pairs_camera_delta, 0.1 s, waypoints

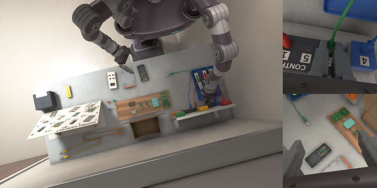R -41 -174 1126, 67 44 60, -31 90 -31, 94. L 447 45 1311, 11 59 80, 97 -23 3, 12. Base. Camera 1396, 1 -9 -100

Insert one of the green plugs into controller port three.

R: position x=+0 y=+1 z=+0 rotation rx=+0.0 ry=-0.1 rz=+0.0 | L: position x=+4 y=+14 z=-3 rotation rx=-1.0 ry=+0.3 rz=-0.2 grip=-12 | base forward=+0 left=+0 turn_left=+0.0
